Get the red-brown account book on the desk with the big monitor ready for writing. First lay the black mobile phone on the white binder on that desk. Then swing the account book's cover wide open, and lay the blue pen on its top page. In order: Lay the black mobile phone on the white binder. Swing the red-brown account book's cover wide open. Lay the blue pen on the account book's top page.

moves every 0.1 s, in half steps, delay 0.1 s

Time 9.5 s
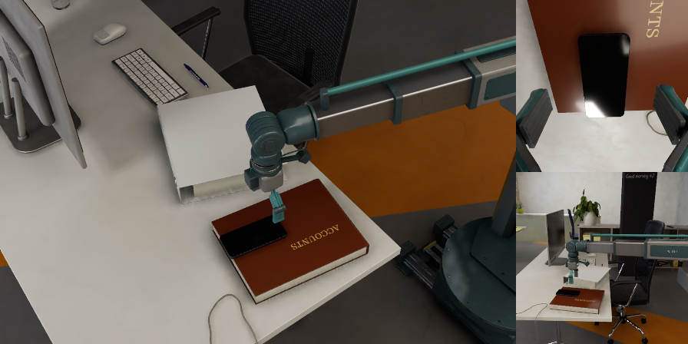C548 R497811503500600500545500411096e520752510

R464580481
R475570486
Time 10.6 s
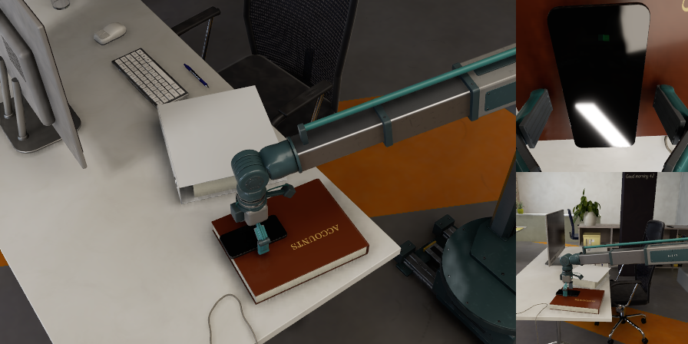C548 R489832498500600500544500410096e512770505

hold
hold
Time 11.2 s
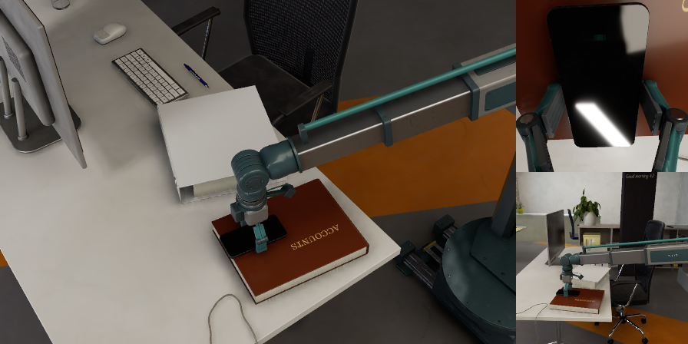C548 R489832498500600500544500410073e513770505

R498498499
R498480499
R499458502
R496428515
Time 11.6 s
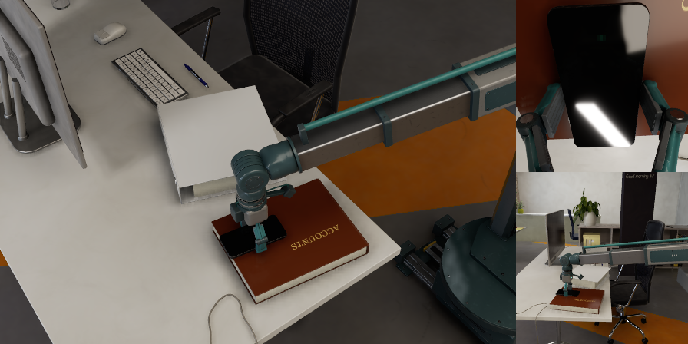C548 R489831498500600500544500410073e512770505

R493412532500502500500
R486428555500516500500
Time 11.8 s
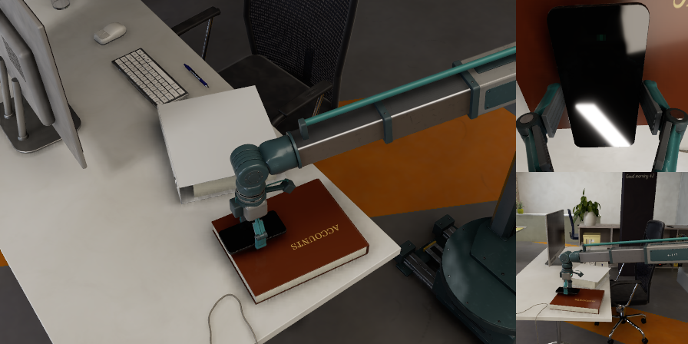C548 R489826499500600500544500410073e512765506

R482456574500530500500
R477484598500540500500
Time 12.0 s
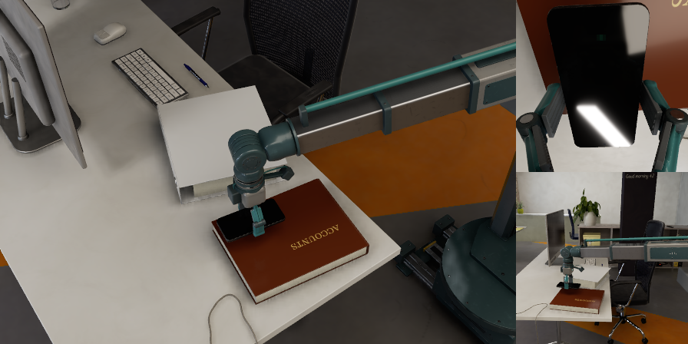C548 R488818503500600500542500409073e512759509

R472494614500544500500
R470498627500546500500
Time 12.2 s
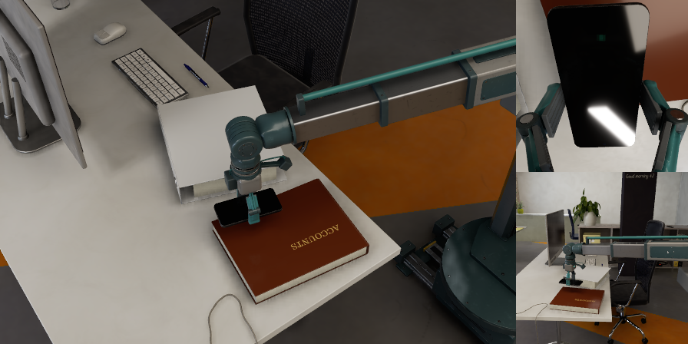C548 R486817510500600500531500405073e510757516

R469498632500546500500
R469500632501544498500
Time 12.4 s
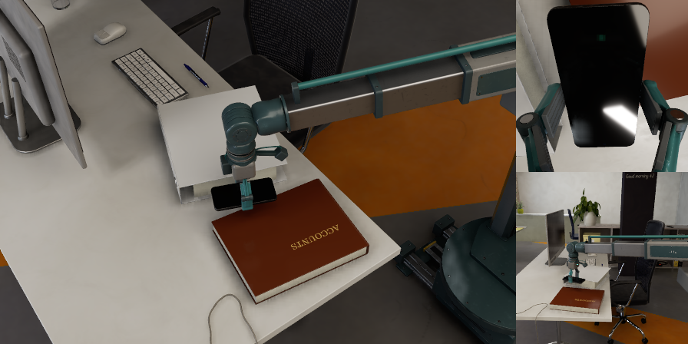C548 R483816521500600499517499402073e507757526

R467498630503544500500
R469498629502544501500
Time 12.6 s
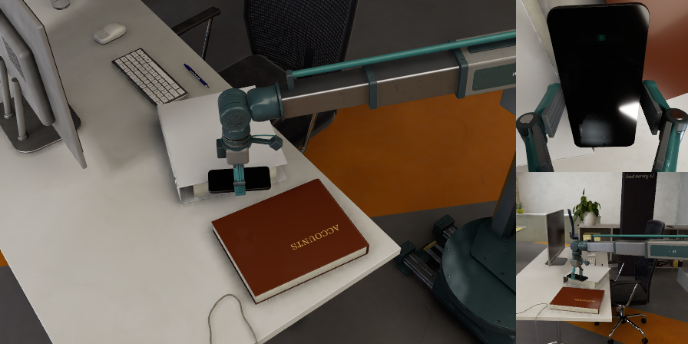C548 R480816533500600499504499400073e504757536

R469498629502546501500
R471500623500546500500
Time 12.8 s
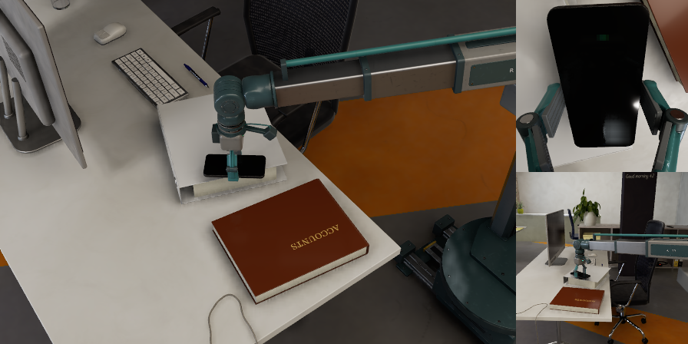C548 R477816544500600500490500400073e501757545

R473502617500544500500
R475506606500540500500
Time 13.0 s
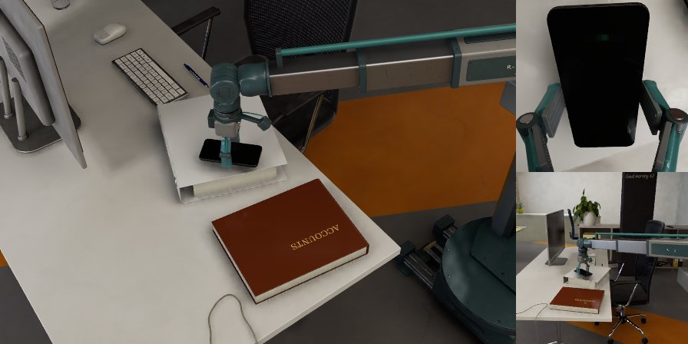C548 R474816555500600500476500403073e499757555

R478512596502534501500
R481516578502526501500
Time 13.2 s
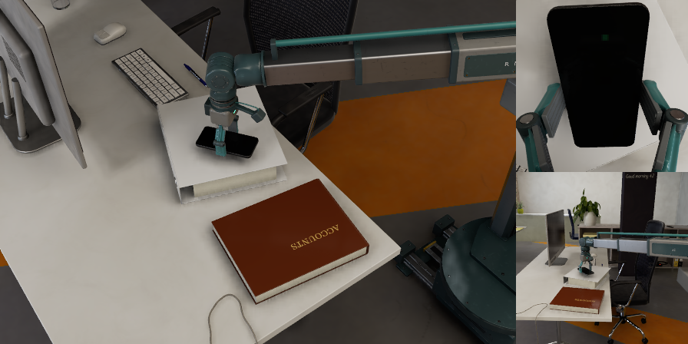C548 R471817565500600500464500407073e496757564

R484518558500518500500
R492512534500510500500
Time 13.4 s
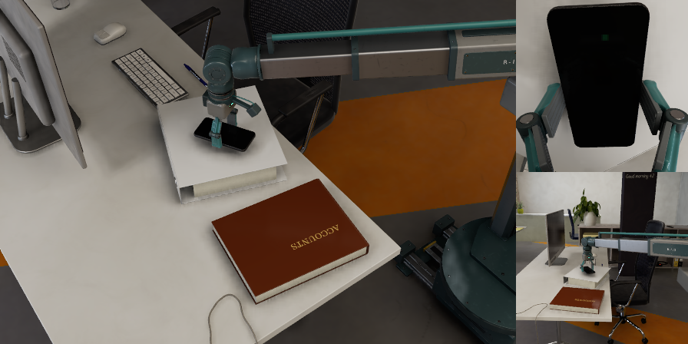C548 R469818572500600500456500410073e494759570

hold
hold
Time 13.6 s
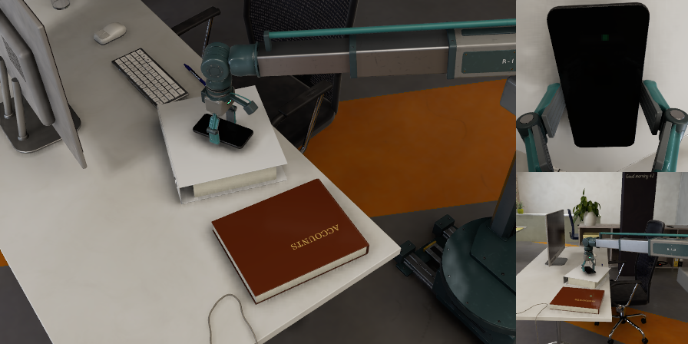C548 R468820576500600500452500412073e493760574

R500498500
hold
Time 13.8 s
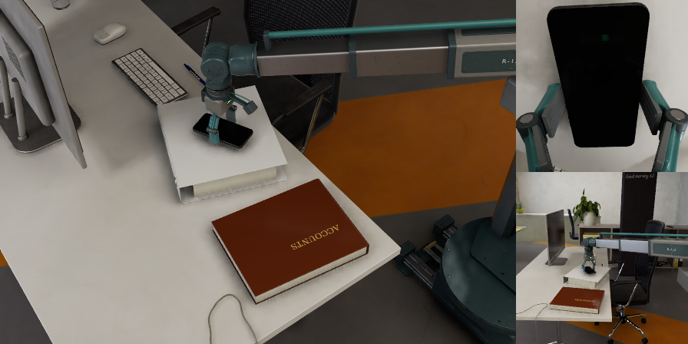C548 R468820576500600500452500412073e493760574

R500500500
R500508500
R500520500
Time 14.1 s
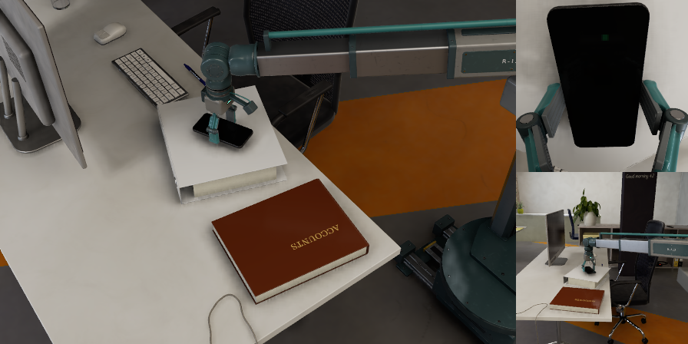C548 R468820576500600500452500412073e493760574

R500524500
R500522500
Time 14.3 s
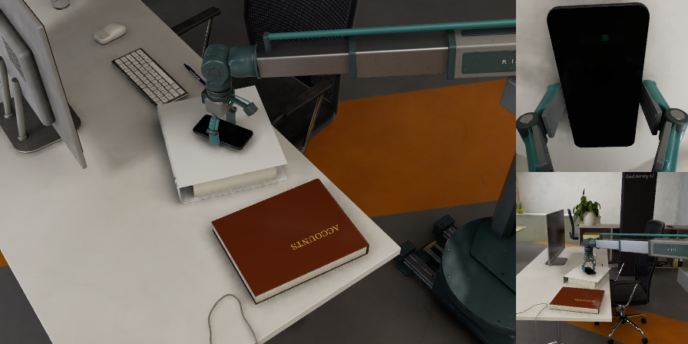C548 R468822577500600500452500412073e493761574

R500514500
hold
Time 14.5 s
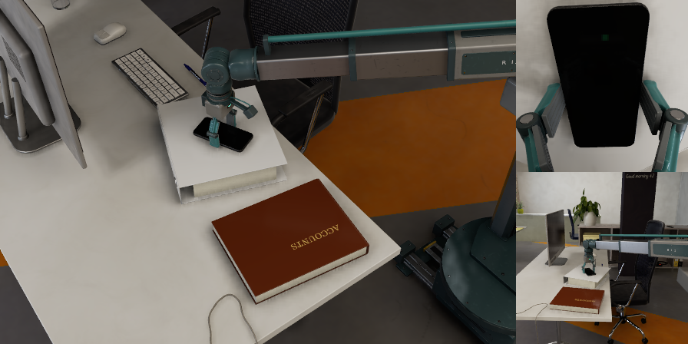C548 R468824577500600500452500412073e493763574

hold
R500502500500500500516
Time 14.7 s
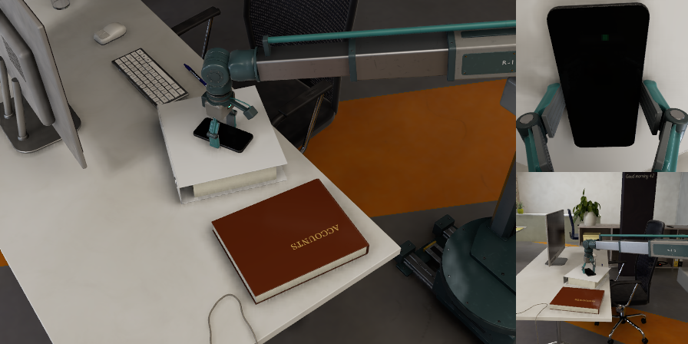C548 R468824577500600500452500412073e493764574

hold
hold
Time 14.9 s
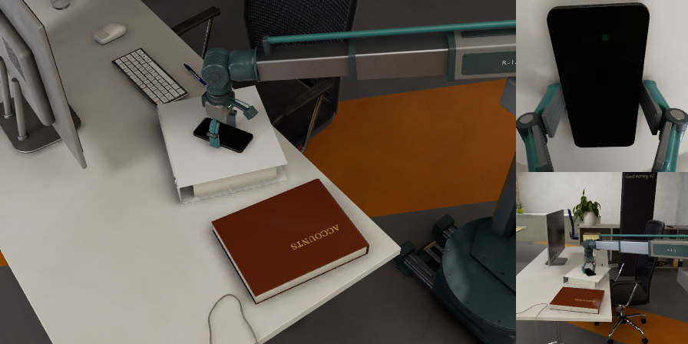C548 R468824577500600500452500412074e493764574

hold
hold
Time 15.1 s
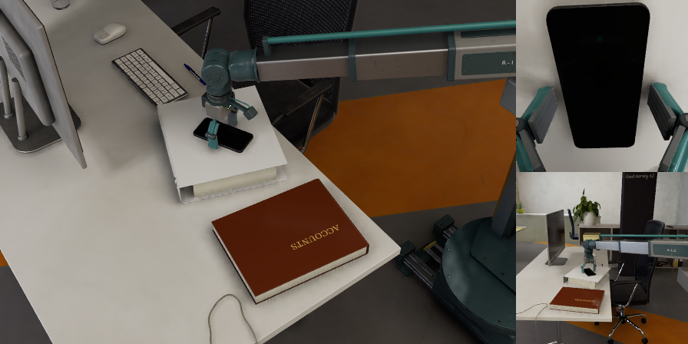C548 R468825577500600500452500412089e493764574

hold
R500498500
R501482498501502498500
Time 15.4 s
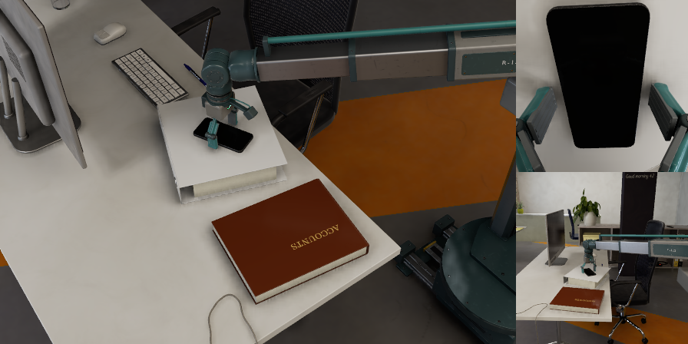C548 R468825577500600500452500412089e493764574

R499466494502504497500
R499454472506512492500
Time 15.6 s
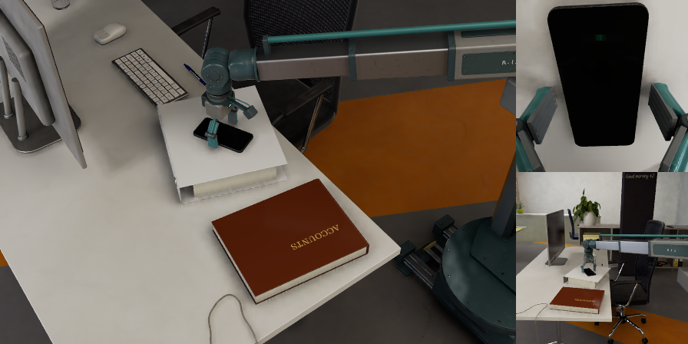C548 R468823576500600500451501413089e493764574

R496456445511518488460
R492468414514524485460
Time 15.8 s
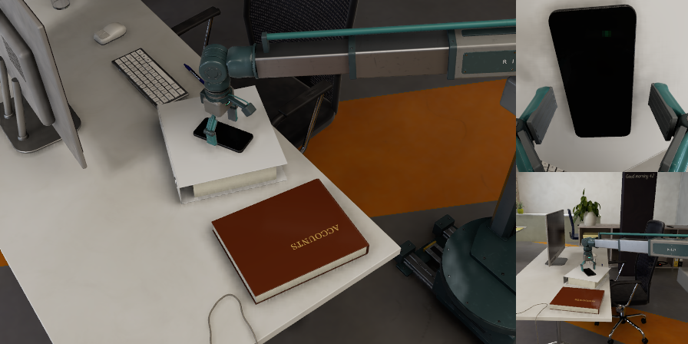C548 R468819574503600502448503415089e492760572

R490482393514524485460
R489494382515526484460
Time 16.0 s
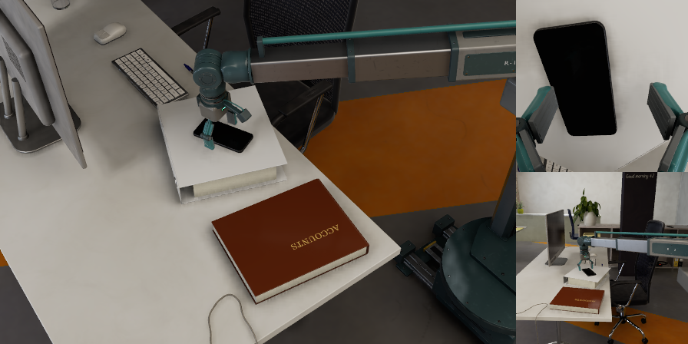C548 R468816566507600506442509419083e489757564

R489498377515526484461
R489498377516528482500
